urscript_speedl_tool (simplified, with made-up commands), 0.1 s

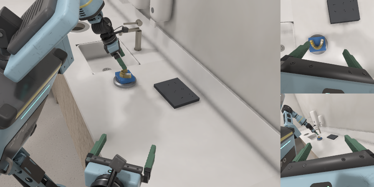R -6 517 475, 26 7 96, 97 -1 -26, 110. L -49 754 1251, 47 88 6, 12 0 -99, 110. Base. Camera 917, 3 61 79, 100 -5 0

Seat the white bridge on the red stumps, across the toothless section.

halt
